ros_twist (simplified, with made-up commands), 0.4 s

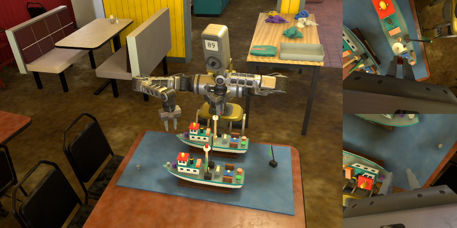R 418 -204 228, -1 0 -100, 56 -83 -1, 36. L 306 45 284, 0 0 -100, -82 58 0, 15. Base. Camera 1723 229 1212, -80 -26 -55, -27 96 -6

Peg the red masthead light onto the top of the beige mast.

right_twist: {linear: {x: 0.122, y: -0.161, z: -0.106}, angular: {x: -0.01, y: 0.00, z: 0.48}}
right_gripper: {position: 0.036}
left_twist: {linear: {x: -0.009, y: -0.049, z: -0.014}, angular: {x: 0.01, y: 0.00, z: -0.02}}
left_gripper: {position: 0.000}
cmd_vel: {linear: {x: 0.000, y: 0.000}, angular: {z: 0.000}}
